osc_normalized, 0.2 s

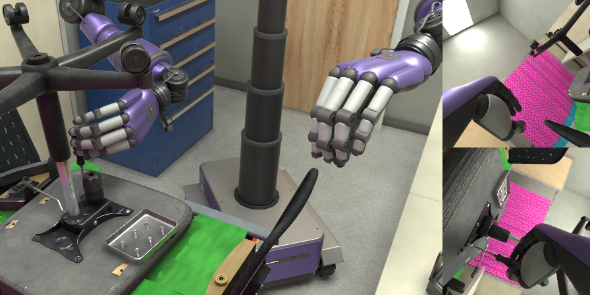R 439 -720 913, -4 -97 -23, 99 -6 9, 26, tips 27 55 217, 37 106 219, 7 108 219, -22 103 212, -48 107 191. L 952 -255 1122, 31 -46 -83, -19 83 -53, 30, tips 26 -54 218, 37 -110 219, 7 -110 219, -22 -111 213, -48 -115 191. Camera 1647 -705 1605, -81 26 -52, 29 96 2

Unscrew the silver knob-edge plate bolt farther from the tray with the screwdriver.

[0.002, 0.000, -0.006, -0.005, -0.001, 0.003, 0.86, 0.000, 0.000, 0.000, 0.000, 0.000, 0.000, 0.000, 0.000, 0.000, 0.000, 0.000, 0.000, 0.000, 0.000, 0.000, 0.001, 0.000, 0.000, 0.000, 0.000, 0.000, 0.64, 0.000, 0.000, 0.000, 0.000, 0.000, 0.000, 0.000, 0.000, 0.000, 0.000, 0.000, 0.000, 0.000, 0.000, 0.000]
